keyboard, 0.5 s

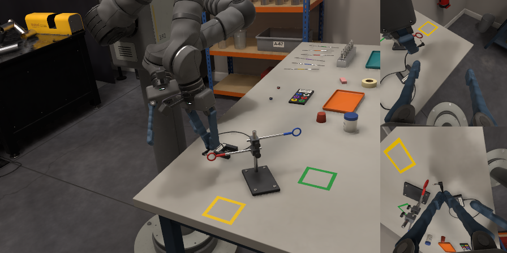R -4 536 895, 21 98 -5, -65 18 74, 0. L -114 532 958, 12 72 -68, -99 15 -2, 124. Camera 617, -6 47 88, 99 12 0

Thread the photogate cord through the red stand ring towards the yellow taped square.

R> d3 r2 s3
